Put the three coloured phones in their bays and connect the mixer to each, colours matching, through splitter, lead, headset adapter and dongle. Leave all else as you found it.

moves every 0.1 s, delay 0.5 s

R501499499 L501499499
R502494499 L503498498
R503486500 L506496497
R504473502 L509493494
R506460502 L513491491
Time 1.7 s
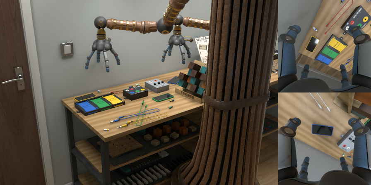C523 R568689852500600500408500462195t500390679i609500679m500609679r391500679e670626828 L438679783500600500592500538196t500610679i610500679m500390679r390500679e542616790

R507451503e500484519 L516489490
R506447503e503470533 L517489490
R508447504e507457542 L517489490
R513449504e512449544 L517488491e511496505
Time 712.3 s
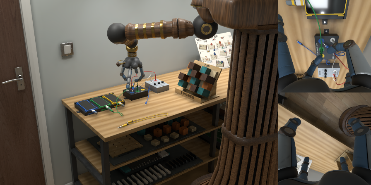C523 R721666811500600500407500462195t500390679i609500679m500609679r391500679e800605742 L488708778500600500402500519026t500523662i646500657m501477662r354500657e471603681

L501502502500485500500
L500503503500482500500
L500502503500482500500
L501502503500482500500
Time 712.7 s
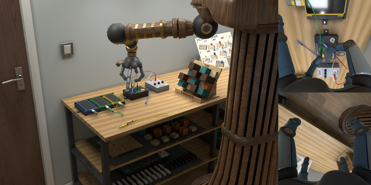C523 R721666810500600500407500462195t500390679i609500679m500609679r391500679e800605742 L487708778500600500402500519026t500523662i646500657m500477663r354500657e471603681

L501502503500483500500e501503506
L500502503500483500500
L500502503500483500500m498499500
L501505502500488500500
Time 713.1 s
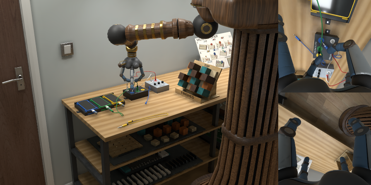C523 R721666810500600500407500462195t500390679i609500679m500609679r391500679e800605742 L487709780500600500400500497026t500523662i646500657m500478663r354500657e471604681

L501510500500493500500
L500513500m499498501
L500514499
L500515499e502507505
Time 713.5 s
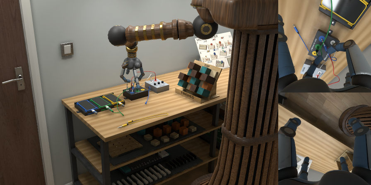C523 R721666810500600500407500462195t500390679i609500679m500609679r391500679e800606742 L487710781500600500405500470026t500523662i646500657m500478663r354500657e472606683

L500514499m501499501
L500513499m501500500
L500512498m501501500
L500509499
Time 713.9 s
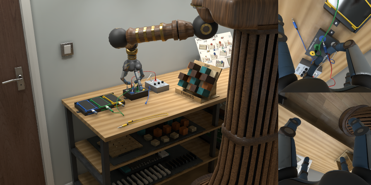C523 R721666810500600500407500462195t500390679i609500679m500609679r391500679e800605742 L488714782501600500408501461025t500523662i646500657m499478662r354500657e473610684

L500506499
L500506499
L500505499
L501503499
